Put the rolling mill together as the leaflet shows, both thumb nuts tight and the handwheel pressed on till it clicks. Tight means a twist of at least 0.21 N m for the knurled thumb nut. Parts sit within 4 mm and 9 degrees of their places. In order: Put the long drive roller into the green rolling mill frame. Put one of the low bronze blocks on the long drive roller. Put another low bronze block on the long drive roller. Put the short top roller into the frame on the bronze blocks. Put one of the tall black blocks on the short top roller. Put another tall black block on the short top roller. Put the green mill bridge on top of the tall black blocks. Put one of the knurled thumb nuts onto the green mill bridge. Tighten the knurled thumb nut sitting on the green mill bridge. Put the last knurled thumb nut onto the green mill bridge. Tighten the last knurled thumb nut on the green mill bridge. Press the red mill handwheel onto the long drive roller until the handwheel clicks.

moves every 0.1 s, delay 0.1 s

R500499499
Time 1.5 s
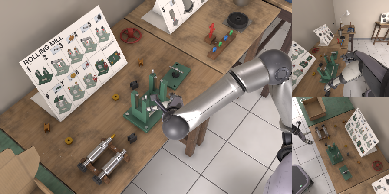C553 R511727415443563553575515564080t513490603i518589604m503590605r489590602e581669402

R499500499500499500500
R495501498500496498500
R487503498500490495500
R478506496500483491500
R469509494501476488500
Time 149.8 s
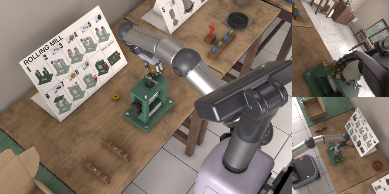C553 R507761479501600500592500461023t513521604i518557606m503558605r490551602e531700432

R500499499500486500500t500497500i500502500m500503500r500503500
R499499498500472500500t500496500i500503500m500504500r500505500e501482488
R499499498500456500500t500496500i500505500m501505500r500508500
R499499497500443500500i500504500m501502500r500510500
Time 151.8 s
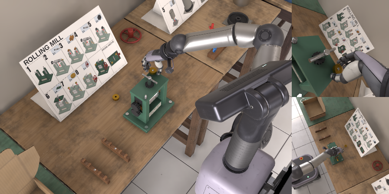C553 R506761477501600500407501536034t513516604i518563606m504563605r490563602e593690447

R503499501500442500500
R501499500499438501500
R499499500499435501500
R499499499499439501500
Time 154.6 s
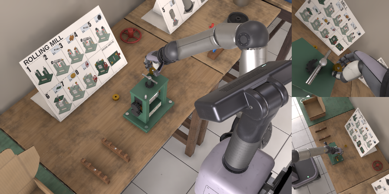C553 R506761478501600499440501580022t513523604i518557605m503558605r490554602e569670428

R500499501501570500500
R500499501501571500500t501519494
R500499500501571500500i500489497
R500499500500571500500e462531509
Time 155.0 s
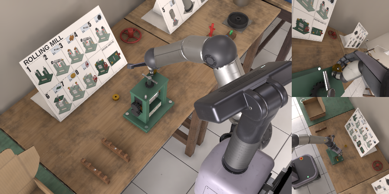C553 R506761478500600500520500598023t513522604i517557605m503557605r490554602e547671416

R501499500500571500500
R501499500500571500500e475541527
R501499499500570500500
R502499499500565500500t505518494i499490497
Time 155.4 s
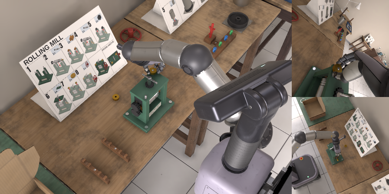C553 R506761479500600501588499547022t511522604i518556605m503558605r490554602e534683420

R502499499500557500500
R502499498500538500500t508517495
R501499497499520500500
hold
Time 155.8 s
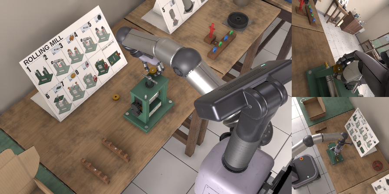C553 R506762479501600501598500478022t508523603i519556605m503559605r490554602e531696430

Rt510517495i498492497
hold
Rt509514496i498493498m500494498
Rt503506499i499497499m500497499
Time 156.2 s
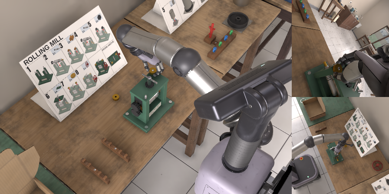C553 R506762479501600500596499472022t509523603i519556605m503559605r490554602e531698431

Rt499500500i500500501m500501500
Rt499498500i500501500m500502500r500502500
Rt500497500i500503500m500503500r500504500
Rt500496500i500503500m500504500r500505500
R500499499t502495500i499504500r500509500
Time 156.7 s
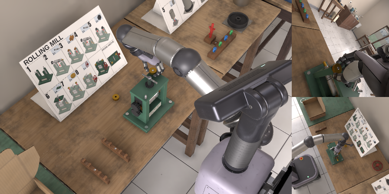C553 R506761479501600500596499472027t508520604i520559605m503561605r490555602e531698431

Rt503496500m500501500r500507500
R501499499501499500500t504498501i499502500
R500499498501492500500i499501500r500501500
R500499498500482500500
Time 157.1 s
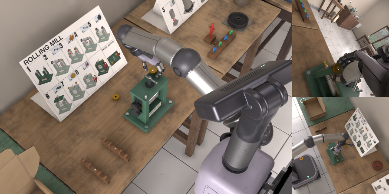C553 R506761479501600500596499472035t510515604i519562605m503563605r490564602e531698431

R499498497500469500500t501500500
R500498498500457500500e505471479
R500498499500450500500
R500498499500447500500
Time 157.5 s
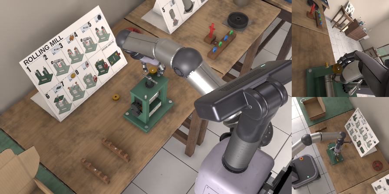C553 R506762479500600500600500505035t512515604i518563605m503563605r490564602e531691425

R499498499500451500500
R499499498500457500500e516474484
R499499498500471500500
R499499499500485500500
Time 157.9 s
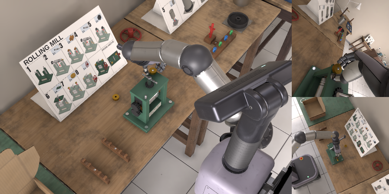C553 R506761478501600500575500566035t512515604i518563605m503563605r490564602e537679417

hold
hold
hold
Rt500502500i500498500m500498500r500497500
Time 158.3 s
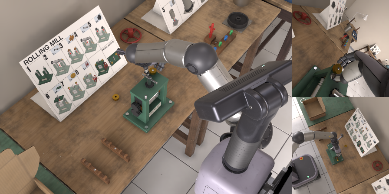C553 R506761479501600500570500572035t512515604i518563605m503563605r490564602e537678417

Rt500511500i500490500m500489500r500489500
Rt501508499i500496500m500498500r500494500
Rt500501500m500499500r500498500
Rt501510497i499494498m501496498r500496500
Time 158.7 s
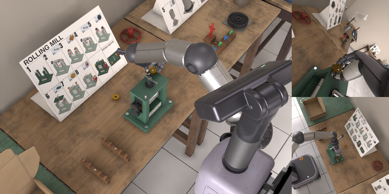C553 R506761479501600500570500571025t513521605i518558606m503559606r490556603e537678417

Rt502524492i499485496m501491497
R500499499500501500500t503529489i499482495m500490497
R501499499500512500500t502527490
R502499499500526501500m500490497
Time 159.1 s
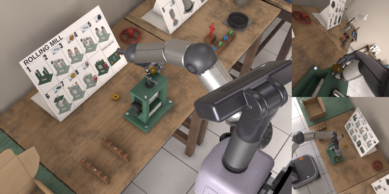C553 R506761479501600500572500569021t513523604i518556605m503558605r490552603e537679418

R503499498501537501500t503530487i499482493m501488496
R503499497500542500500t506533484i499480492m501487495
R503500495500545500500t509537481i499479491m501485494e490527520
R503499493500548500500i498480492e493528523
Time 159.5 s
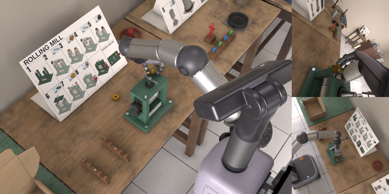C553 R506761479500600500594500535020t507523604i519554605m504559605r490552603e533684420

R502499493500537500500t513536481
Rm500484494
Rt517536481
R501499493499503500500
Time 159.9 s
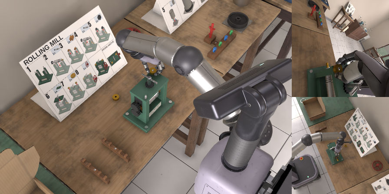C553 R506761479500600501600500497019t504524603i520554605m504559605r490552603e531692426

R501499493
Rt518535482
Rt516531486i497483493m500487495
Rt507514497i498493498m500494499
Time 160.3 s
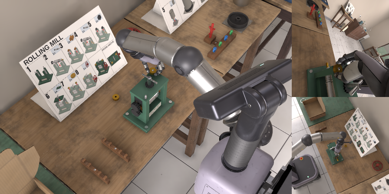C553 R506761479500600501600500497020t505524603i520554605m503559605r490552603e531692427

R501499495t499500500i500501500m500501500
Rt499499500i500501500m500502500r500502500
Rt500498500i500502500m500504500r500504500
Rt500497499i500502500m500505500r500505500
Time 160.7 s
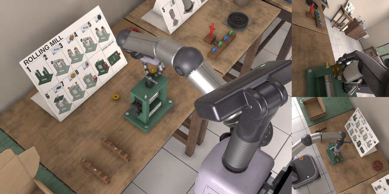C553 R506761478500600500600500496025t505522604i520558605m503560606r490553603e531693427

Rt503492500i499506500m500506500r500510500
Rt505494501i499507500m500502500
Rt506496501i498504500m500499500
Rt505499501i498500500
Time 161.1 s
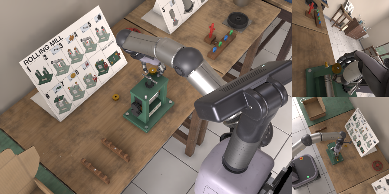C553 R506762478500600500600500495037t508515604i519564605m503565606r490563603e531693427

Rt503498500i499501500m500501500r500503500
R500490499t502497500i500502500m500503500r500503500
R500479499i500503500
R500466499503497500500
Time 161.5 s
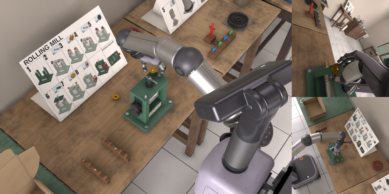C553 R506760478500600500600500495040t512513604i518565605m503566606r490566603e531693427

R500460500506493500500
R496466509512485502500
R492480522518478503500
R488493533521473505500
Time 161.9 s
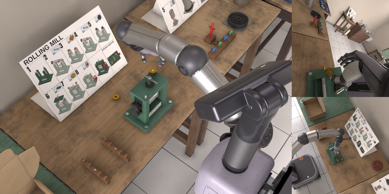C553 R505748481498600509600502507042t512512604i518567605m503567606r490567603e533686422

R487501538523471507500
R489508533521473508500e505488489
R492513523518476509500
R496511512512484507500
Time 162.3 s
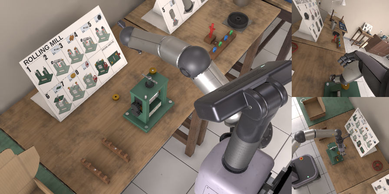C553 R500749494482593531591504540042t512512604i518567605m503567606r490567603e534682417

R498506504
hold
hold
R500500499
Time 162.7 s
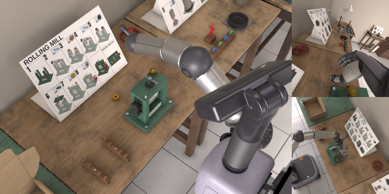C553 R499751496474590536586505550042t512512604i518567605m503567606r490567603e534680415

hold
B501497506
B502491520
B504484536
B505478550
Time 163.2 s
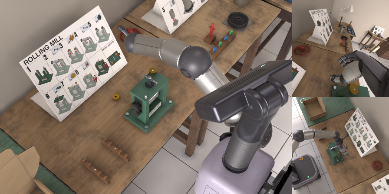C553 R496751496473590535585505552042t512512604i518567605m503567606r490567603e533680416

B507474561
B508471568
B508469571
B508470569
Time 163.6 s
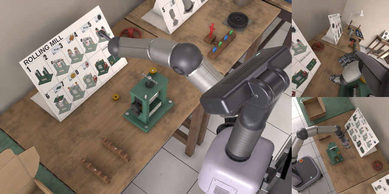C553 R476751492468590530575505566042t512512604i518567605m503567606r490567603e526680419

B508473563
B506477553
B504482541
B503489525
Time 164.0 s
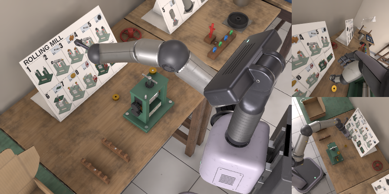C553 R455751484463590523562505579042t512512604i518567605m503567606r490567603e518680421

hold
hold
hold
hold
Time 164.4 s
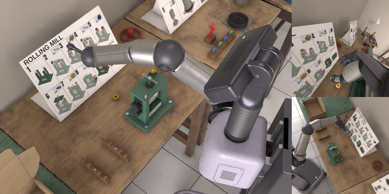C553 R450751481462590522558505581042t512512604i518567605m503567606r490567603e516680422

hold
hold
hold
R506507497499500497500
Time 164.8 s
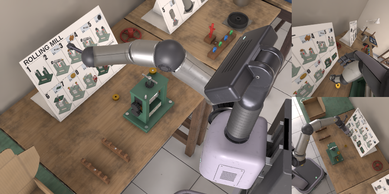C553 R451751481462590522558505581042t512512604i518567605m503567606r490567603e516680422

R511518496497500494500
R519534494494500490500
R523545493492500487500
R527553492490500485500
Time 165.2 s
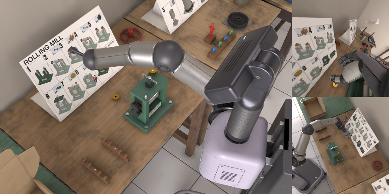C553 R454757480467593519558504581042t512512604i518567605m503567606r490567603e515681422

R527556492490499484500e488520517
R526557493490499484500e486524519
R523554493491499484500e486528519
R517544495492500487500e487527515
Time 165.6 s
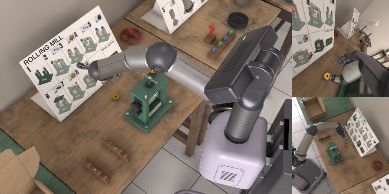C553 R465780477489599506558502581042t512512604i518567605m503567606r490567603e509691429

R511533496494500491500e490522511
R505518498497500495500
R503507498499500498500
hold
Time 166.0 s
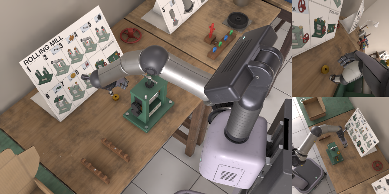C553 R469791476500600500558500581042t512512604i518567605m503567606r490567603e507696432

hold
hold
R497508502
R495518504
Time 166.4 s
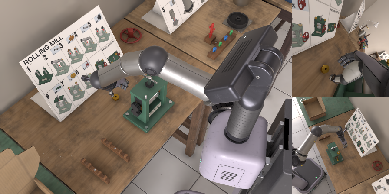C553 R469792476500600500558500581042t512512604i518567605m503567606r490567603e506697432

R495526504500499500500
R496527503
R498524501
R499521500
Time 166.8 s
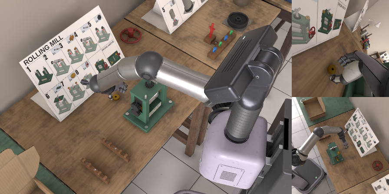C553 R467800478500600500558500582042t512512604i518567605m503567606r490567603e504703433

R500513499
hold
hold
hold
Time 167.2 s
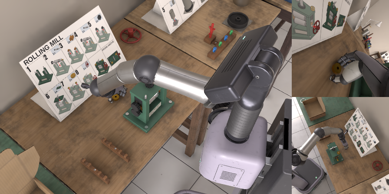C553 R467805478500600500558500582042t512512604i518567605m503567606r490567603e502708433

R501499499t500505500i500496500m500495500r500495500
Rt500512500i500488500m500488500r500489500
Rt500506500i500497500m500498500r500494500
Rt500502500i500498500m500497499r500497499
Rt500500499i500498499m500498499r500494499
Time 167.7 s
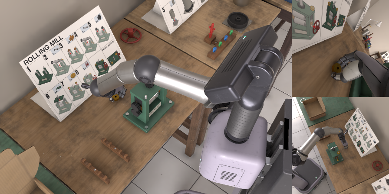C553 R467805478500600500558500582028t512519605i518560606m503560606r490559603e502708433

Rt501507499i500493499m500494499r500497500
Rt501514497i499490498m500494499
Rt501517496i499490498m500495499r500497500
R501497499
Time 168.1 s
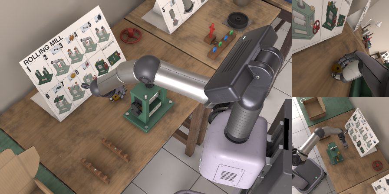C553 R467805478500600500558500582024t513521604i518558605m503557605r490555602e502708433

R501488499500497500500i500490497m501494498r500496500
R500477499500493499500
R497470498499482497500t501510498i500493499m500495499e509473496
R494470496499471496500e511470493
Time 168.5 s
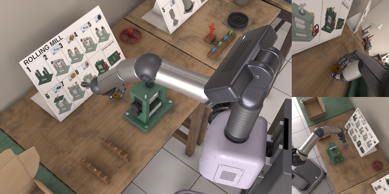C553 R467800478501600500553500585023t512521604i518557605m504557605r490551602e503705433

R491473493499463495500t501512497i499493498e512470491
R488474492500460494500t501514497i499491498m501495498e512473491
R487475491500460494500t501515496m501494498
R486475491501460494500t501516495i500490497
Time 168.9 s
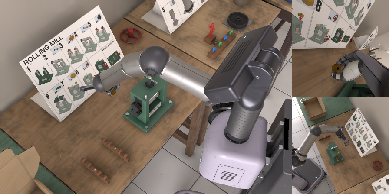C553 R464791476507600501511499599023t512521604i517557605m503557606r490551602e507695430

R487475491501460495500
R487475491502460495500
R487475490503460495500
R487475490504460496500e515480498
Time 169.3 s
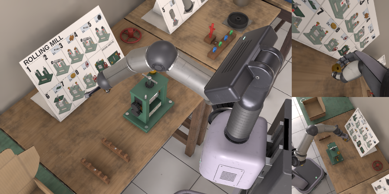C553 R459782473512599507462498593023t512521604i518557605m503557606r490551602e512687427

R487475490504460496500
R487476490504460497500
R487476490505460497500
R487476491505460498500
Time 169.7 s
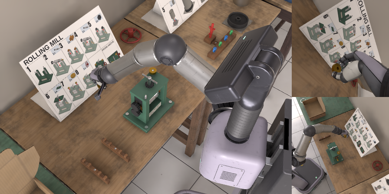C553 R453773470509598520418496557023t512521604i518557605m503557606r490551602e518678427

R488475491505460498500e518487512
R489476491505461499500e523488527
R489477491505461500500e533494553
R489477491506461501500e543506579
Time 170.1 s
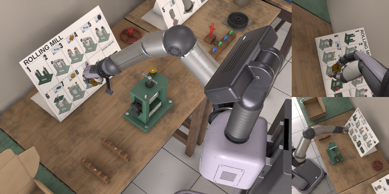C553 R449765467501596528402496518023t512521604i518557605m503557606r490551602e523675431

R489476492505461502500t503516496e549525592
R489475493505461502500e545544589
R490475493505460503500
R490474493505459503500
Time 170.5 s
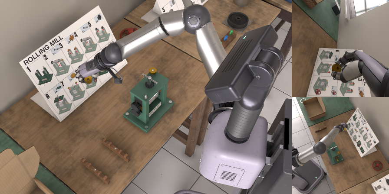C553 R445757464485594530405494470023t513521604i518557605m503557606r490551602e538681460

R491474494505459504500
R491474495505459505500
R493476496504462506500
R494478496502466506500
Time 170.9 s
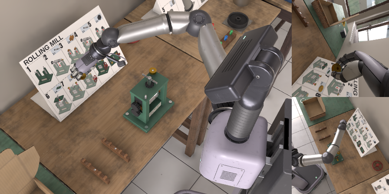C553 R441748462467591523431493428023t514521604i518557605m503557606r490551602e543700476

R497485497501477504500
hold
R500497498
Rt500516496
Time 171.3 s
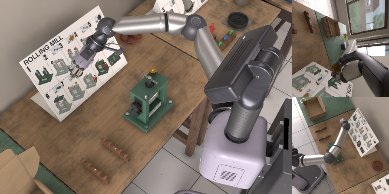C553 R439744461458590514452491413023t514521604i518557605m503557606r490551602e541706478

hold
hold
B493499500
B480497500
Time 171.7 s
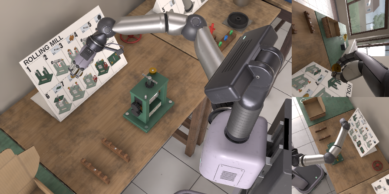C553 R440744461458590514452492413023t512521604i518557605m503557606r490551602e541706478

B465494501
B453492501
B445490501
Rt501511497i499494499m500495498 B442490501
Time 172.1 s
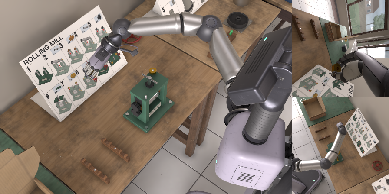C553 R459744459458589514452492413023t512521604i518557605m503557606r490551602e560705476

B444490501
B450491501
B460493500
B474496500
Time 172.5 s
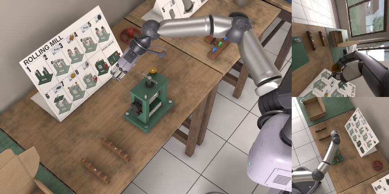C553 R481743457457589514452491412023t513521604i518557606m503557605r490551602e581706474

B489498500
hold
hold
hold
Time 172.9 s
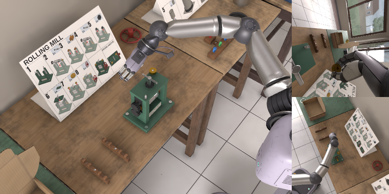C553 R482744457458590514452492412023t513521604i518557606m503557605r490551602e584706474

hold
hold
hold
hold
